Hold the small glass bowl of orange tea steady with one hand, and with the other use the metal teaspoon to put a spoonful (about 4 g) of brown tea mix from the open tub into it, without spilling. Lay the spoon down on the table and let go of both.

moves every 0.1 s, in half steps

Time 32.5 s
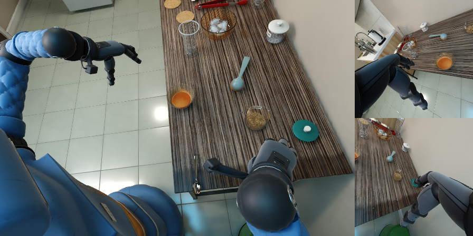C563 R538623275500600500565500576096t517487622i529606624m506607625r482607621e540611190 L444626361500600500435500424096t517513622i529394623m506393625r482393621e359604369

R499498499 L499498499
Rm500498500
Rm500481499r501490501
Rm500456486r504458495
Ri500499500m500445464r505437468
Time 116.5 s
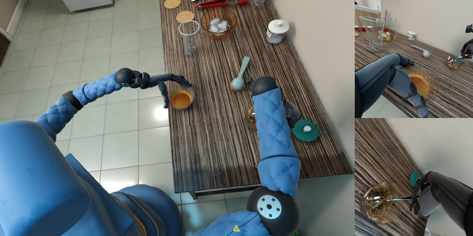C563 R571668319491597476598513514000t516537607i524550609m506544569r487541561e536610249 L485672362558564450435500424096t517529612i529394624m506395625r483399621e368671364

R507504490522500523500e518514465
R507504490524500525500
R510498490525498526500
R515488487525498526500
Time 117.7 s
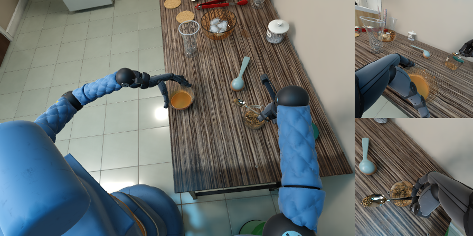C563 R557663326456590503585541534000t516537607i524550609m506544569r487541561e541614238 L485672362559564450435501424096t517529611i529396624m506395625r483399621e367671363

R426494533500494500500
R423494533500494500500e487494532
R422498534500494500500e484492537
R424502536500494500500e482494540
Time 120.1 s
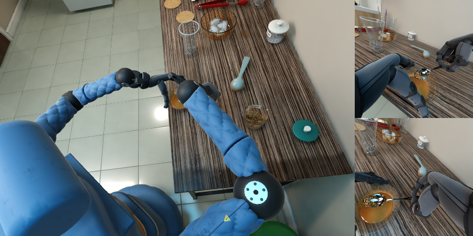C563 R508665349481597514583509556000t516537607i524550609m506544569r487541561e530607257 L485672362559564450435501424096t518529612i529396624m506395625r483399621e368671364

R497486500519494471500e494480497
R494486500517492470500
R494486500517492470500
R496486499517494470500
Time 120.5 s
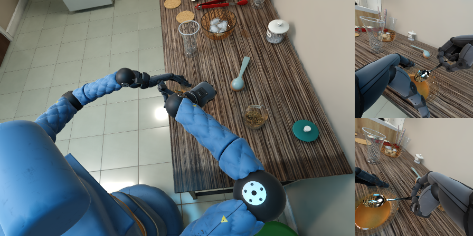C563 R508662350502596527578482560000t516537607i524550609m506544569r487541561e529604256 L485672362559564450435501424096t518529612i529395624m506395625r483399621e368671363

R494484500517492470500
R494486500517490470500
R493484502517490470500e493496507
R493484502516488471500e493496507
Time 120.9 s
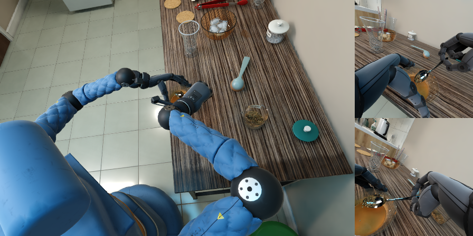C563 R507659351521589541566456561000t516537607i524550609m506544569r487541561e527602258 L485672362559564450435501424096t518529612i529396624m506395625r483399621e367671363

R492484500516486471500e493498507
R493484502516486471500e493498507
R493480502516486471500
R494486500513488474500
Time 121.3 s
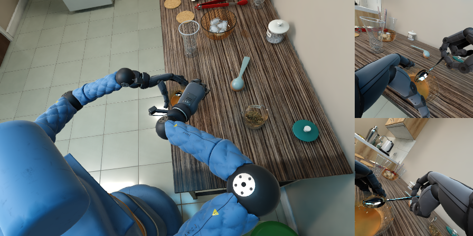C563 R506655352535576554547436560000t516537607i524550609m506544569r487541561e526601259 L485672362559564450435501424096t518528612i529395624m506395625r483399621e367671363

R497486500509490481500
R501486496504496490500
R515480484499504501500
R529476472492510514500e513480468
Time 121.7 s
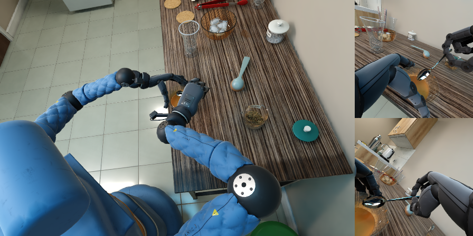C563 R507652351539572558540430559000t516537607i524550609m506544569r487541561e527600257 L485672362559564450435501424096t518528612i529395624m506395625r483399621e367671363

R530478465488516522500
R525488464485518525500
R520496467484520526500
R514502467484520526500
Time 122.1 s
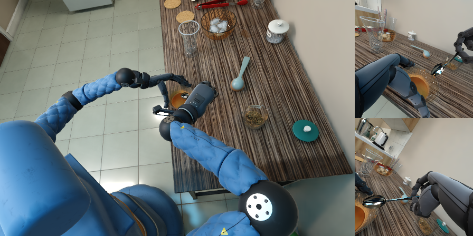C563 R513650344532584545560446559000t516537607i524550609m506544569r487541561e529596250 L485672362559564450435501424096t518528612i529395624m506395625r483399621e367671363

R513504468484520526500e504490484
R514504467484520526500e505496486
R511504467484520526500e507500487
R511508467484520526500
